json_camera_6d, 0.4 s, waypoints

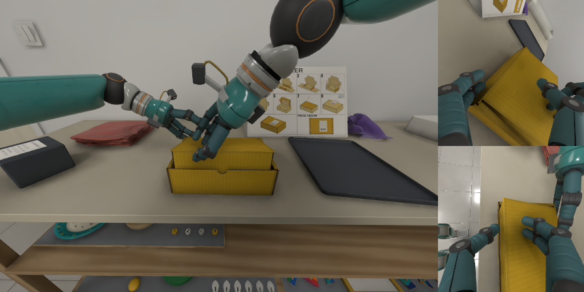R -38 -1 298, -57 60 56, 4 -66 75, 36, tips 0 -27 145, 12 26 147, -12 26 147. L -56 -39 421, 86 43 26, 39 -26 -88, 89, tips 0 54 146, 12 -53 147, -12 -52 147. Base. Head 0 28. Camera 1058, 0 -88 -47
{"right": {"position": [-0.038, -0.001, 0.298], "rotation": [-0.819, -0.450, -0.355, 0.038, -0.661, 0.749], "gripper": 0.036, "thumb": [0.000, -0.027, 0.145], "index": [0.012, 0.026, 0.147], "middle": [-0.012, 0.026, 0.147]}, "left": {"position": [-0.056, -0.039, 0.421], "rotation": [0.313, -0.866, 0.390, 0.394, -0.255, -0.883], "gripper": 0.089, "thumb": [0.000, 0.054, 0.146], "index": [0.012, -0.053, 0.147], "middle": [-0.012, -0.052, 0.147]}, "base": [0.000, 0.000, 0.000], "head": [-0.001, 0.487]}

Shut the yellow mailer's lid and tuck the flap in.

{"right": {"position": [-0.038, 0.010, 0.299], "rotation": [-0.817, -0.504, -0.281, 0.039, -0.534, 0.845], "gripper": 0.035, "thumb": [0.000, -0.028, 0.145], "index": [0.012, 0.026, 0.147], "middle": [-0.012, 0.023, 0.146]}, "left": {"position": [-0.055, -0.038, 0.420], "rotation": [0.313, -0.866, 0.390, 0.393, -0.256, -0.883], "gripper": 0.090, "thumb": [0.000, 0.054, 0.146], "index": [0.012, -0.053, 0.147], "middle": [-0.012, -0.053, 0.147]}, "base": [0.000, 0.000, 0.000], "head": [-0.002, 0.487]}
